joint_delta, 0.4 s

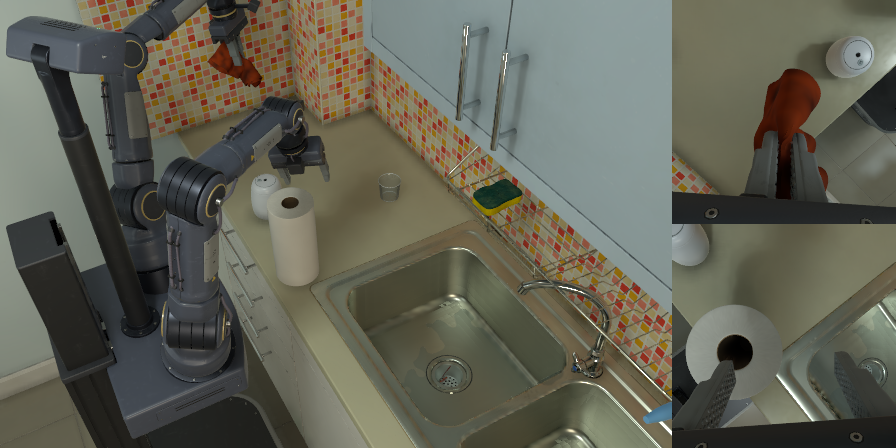R joints -62 18 -26 95 -10 62 -20, 411 8 320, 27 19 -94, 83 -54 13, 79. L joints 28 14 9 56 -13 98 -73, 437 459 384, 12 -11 -99, -75 -66 -2, 9. Torso joints 575. Base. Camera -69 -1154 1339, 31 66 -68, 89 -46 -4

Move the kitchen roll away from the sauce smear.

R456577474435556638790471 L500500500500500500503496 B500500500
